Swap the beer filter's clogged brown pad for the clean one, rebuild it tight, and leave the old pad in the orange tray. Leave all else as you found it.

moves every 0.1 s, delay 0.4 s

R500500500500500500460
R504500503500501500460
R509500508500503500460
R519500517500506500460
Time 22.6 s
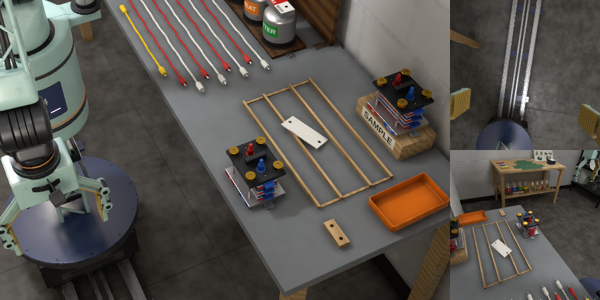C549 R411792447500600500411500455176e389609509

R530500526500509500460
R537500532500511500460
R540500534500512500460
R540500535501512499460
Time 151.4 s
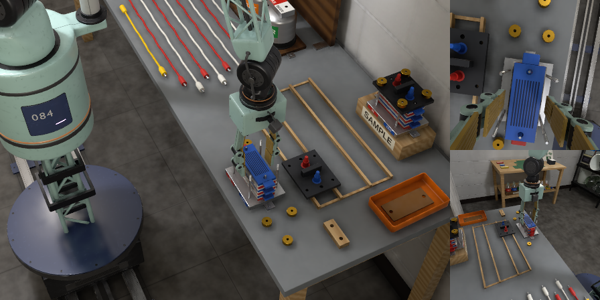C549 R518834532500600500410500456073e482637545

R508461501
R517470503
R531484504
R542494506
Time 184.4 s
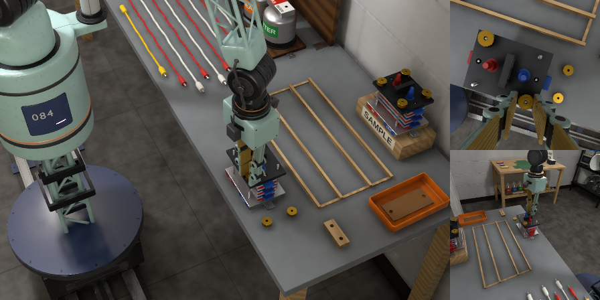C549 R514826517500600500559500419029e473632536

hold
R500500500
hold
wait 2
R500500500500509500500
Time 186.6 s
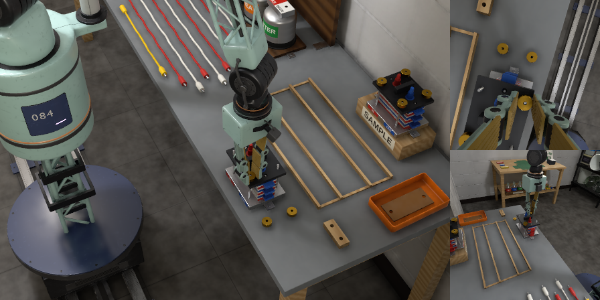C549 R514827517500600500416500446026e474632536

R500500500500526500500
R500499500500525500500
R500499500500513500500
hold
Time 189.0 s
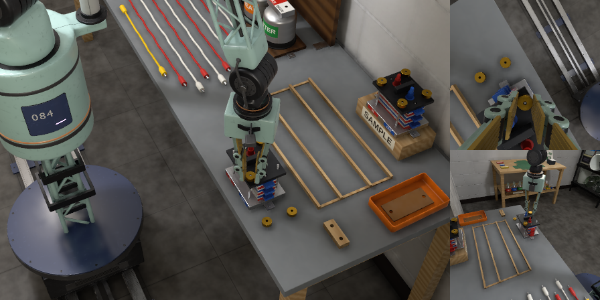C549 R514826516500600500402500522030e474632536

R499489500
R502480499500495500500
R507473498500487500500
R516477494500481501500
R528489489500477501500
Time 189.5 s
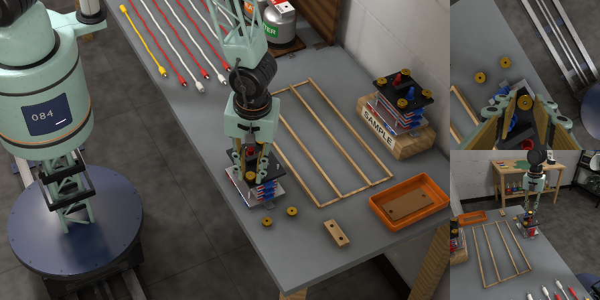C549 R514826516500600500403500522033e473632536

R539505485500475501500
R544517484500473500500
R542528485500471499500
R536538486500469499500
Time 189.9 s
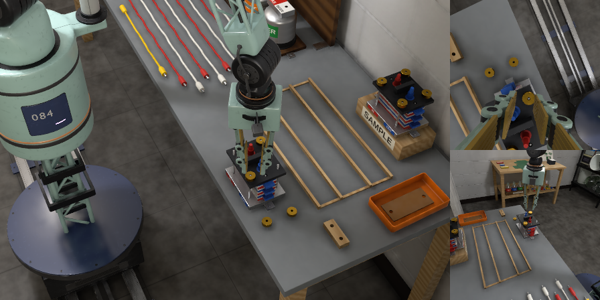C549 R517816515501600500400501507033e469626539

R527546490499470498500
R517549494499472498500
R508544497499477498500
R503532499499484498500
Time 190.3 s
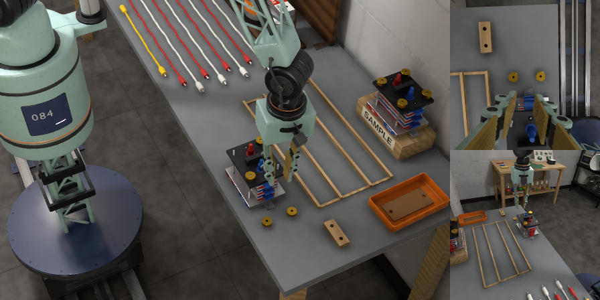C549 R534821509499600501405499468033e478637536

R500518500499492498500
R499507501499497498500
hold
R500500500500500499500
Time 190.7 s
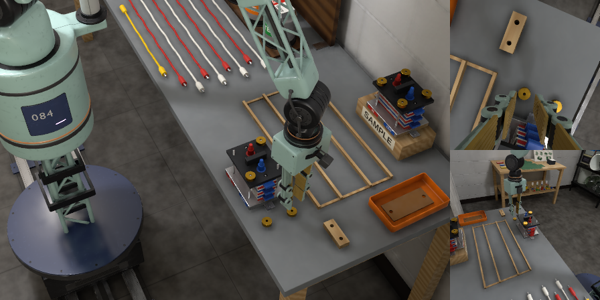C549 R542840506498600501426499433033e489654531

hold
hold
R500506500500500500507
R500512500
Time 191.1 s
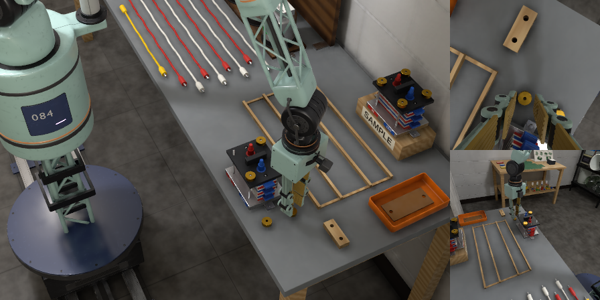C549 R542845506499600500431500427033e491657531

R500516500
R500514500
R500508500
hold
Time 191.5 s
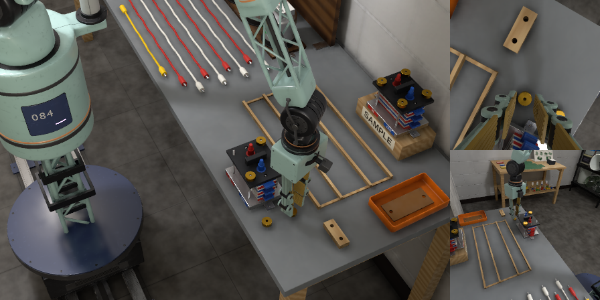C549 R542845506500600500431500427033e491657530

hold
R500500500500500500475
hold
hold
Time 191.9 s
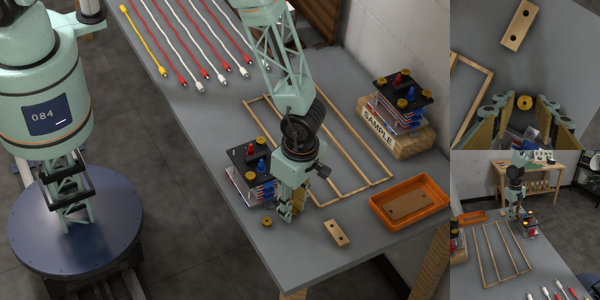C549 R542851506500600500431500427040e493662529

hold
hold
hold
R500498500
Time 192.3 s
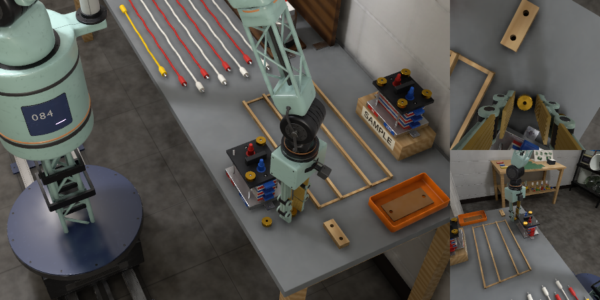C549 R542851506500600500431500427033e493662529

R500493500500499500500
R500484500500496500500
R500470500500489500500
R500458501500481500500
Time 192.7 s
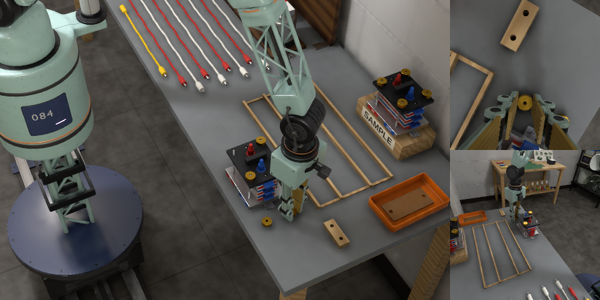C549 R542851506500600500431500427025e493662529

R498452504500477501500
R496451509500475501500
R492454516501472501500
R488458524501470501500
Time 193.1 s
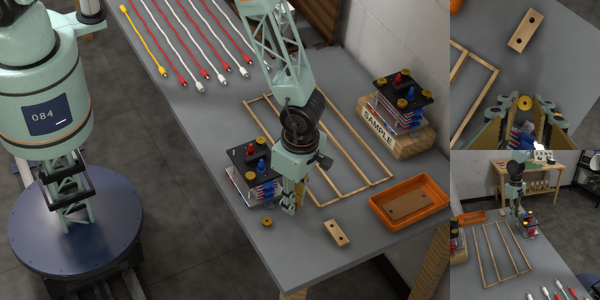C549 R542842506501600500440500420025e490656530

R485469531501471502500
R483479534500473502500
R486496529500476502500
R489508521501479501500
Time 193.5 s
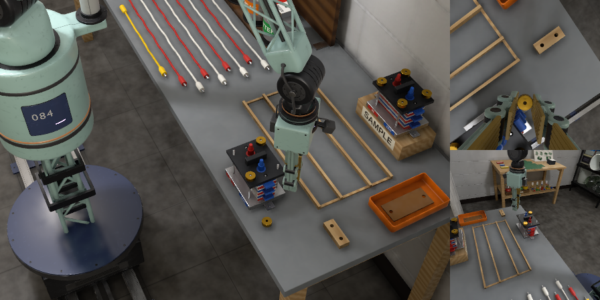C549 R540822511501600499475500403025e481640537

R495516512502483501500
R497516505502488501500
R499510501
R500504500500499500500
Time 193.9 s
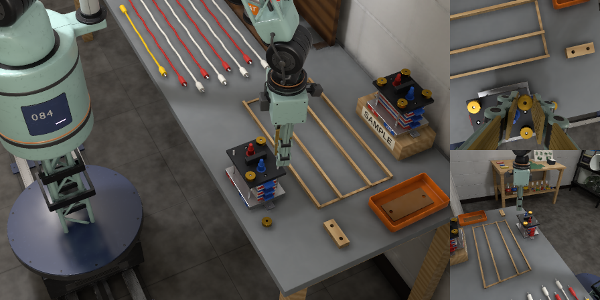C549 R534815523501600498513498401025e476630546

hold
hold
hold
hold
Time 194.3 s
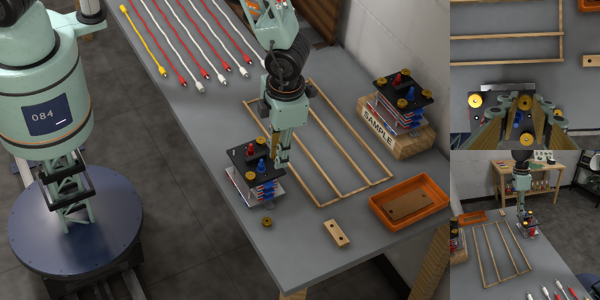C549 R532821525500600501527501404025e479633546

hold
R500501500
hold
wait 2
R500504500
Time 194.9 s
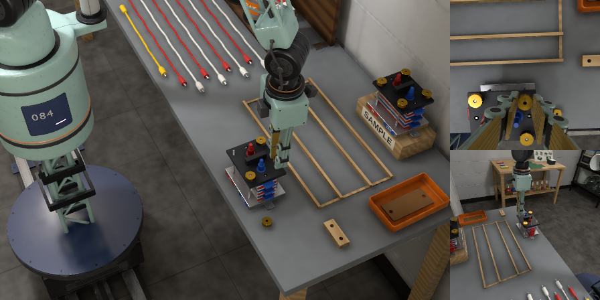C549 R533821526500600500527500404025e479633546

R500509500
R500512500
R500510500
R500505500
hold
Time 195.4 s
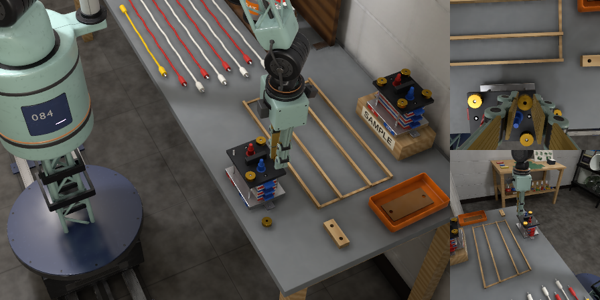C549 R532821526500600500527500404025e479633546

R500501500
hold
R500501500500500500510
R500501500500500500503
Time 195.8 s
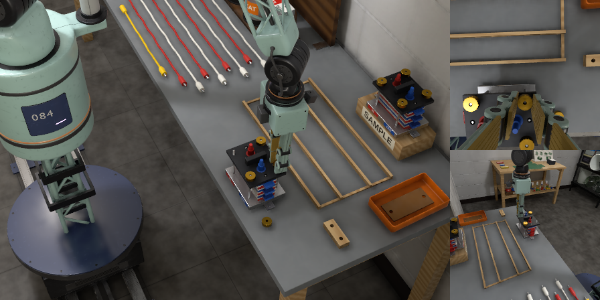C549 R533825525500600500527500404025e481636545

R501501501
R509501506
R513500510
R496499505
R475500497
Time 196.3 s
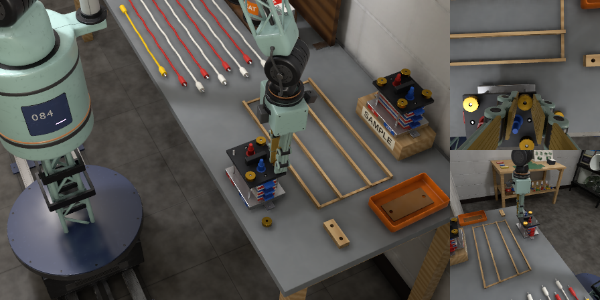C549 R533825525500600500527500404026e481636545

R475500490
R492500489
R519500497
R533500506
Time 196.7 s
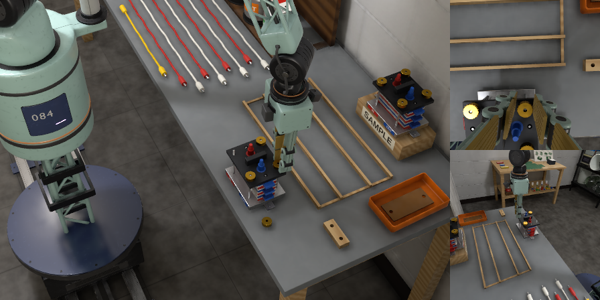C549 R535826527500600499527499404030e482637547

R528500511
R507500511
R481499504
R467499494
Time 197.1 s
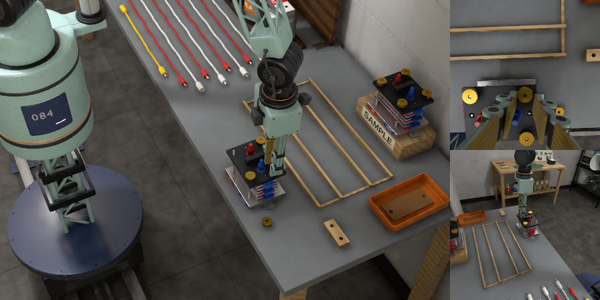C549 R531826524500600501527501404030e481636544

R471500489
R492500489
R519500497
R534499506500500501500
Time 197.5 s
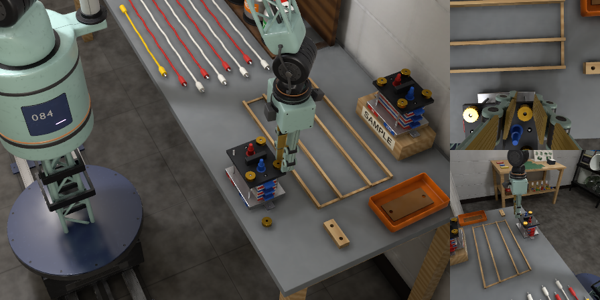C549 R536826527500600499527499404031e483637547

R527500511
R507500511
R481499503
R468499494
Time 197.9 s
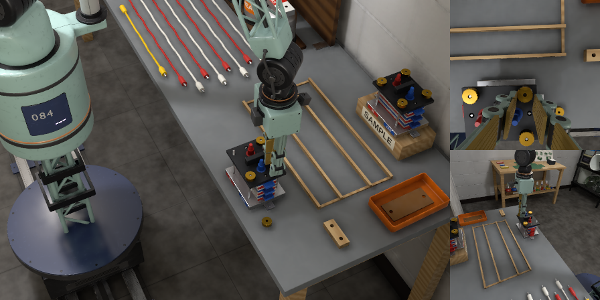C549 R531826524500600501528501404030e481636544

R472500489
R493500489
R519500496
R533500506
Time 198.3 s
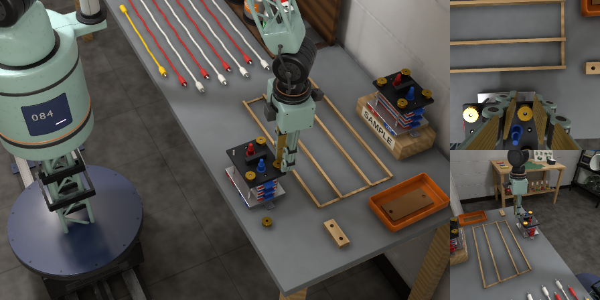C549 R535826527500600499528499404030e483637547

R528500511
R507501510
R480500504
R467499495
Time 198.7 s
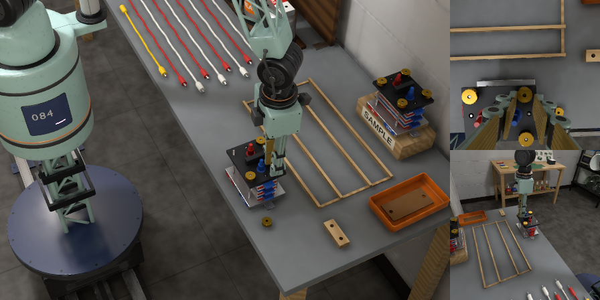C549 R531826524500600501528501404031e481636544

R472499489
R493500489
R519500497
R533500506
